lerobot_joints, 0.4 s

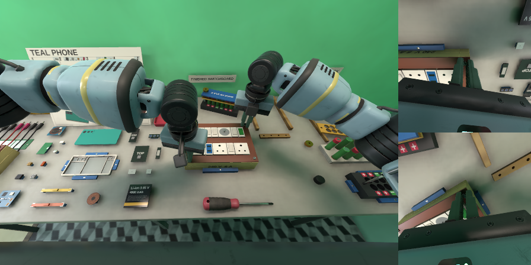R joints 106 31 -71 87 77 -101 70, 571 -173 64, 0 0 -100, -30 -95 0, 7. L joints 129 20 -102 110 95 -79 -104, 426 38 64, 0 0 -100, 22 97 0, 8. Torso joints 372. Base. Head 0 50. Camera 204 0 449, 64 0 -77, 0 -100 0
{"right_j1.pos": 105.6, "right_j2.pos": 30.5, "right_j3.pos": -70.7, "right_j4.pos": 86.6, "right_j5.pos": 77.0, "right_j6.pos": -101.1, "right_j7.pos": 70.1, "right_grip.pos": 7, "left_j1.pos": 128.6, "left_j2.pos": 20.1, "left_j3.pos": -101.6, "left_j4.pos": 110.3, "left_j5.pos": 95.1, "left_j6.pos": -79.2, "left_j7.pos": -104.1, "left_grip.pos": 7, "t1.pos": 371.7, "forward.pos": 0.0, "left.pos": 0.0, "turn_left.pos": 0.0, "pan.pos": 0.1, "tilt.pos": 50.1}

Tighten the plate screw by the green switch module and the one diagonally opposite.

{"right_j1.pos": 103.7, "right_j2.pos": 29.9, "right_j3.pos": -67.6, "right_j4.pos": 86.8, "right_j5.pos": 74.6, "right_j6.pos": -102.8, "right_j7.pos": 119.5, "right_grip.pos": 0, "left_j1.pos": 127.6, "left_j2.pos": 20.4, "left_j3.pos": -100.4, "left_j4.pos": 110.4, "left_j5.pos": 94.4, "left_j6.pos": -80.4, "left_j7.pos": -152.3, "left_grip.pos": 0, "t1.pos": 371.0, "forward.pos": 0.0, "left.pos": 0.0, "turn_left.pos": 0.0, "pan.pos": 0.1, "tilt.pos": 50.0}
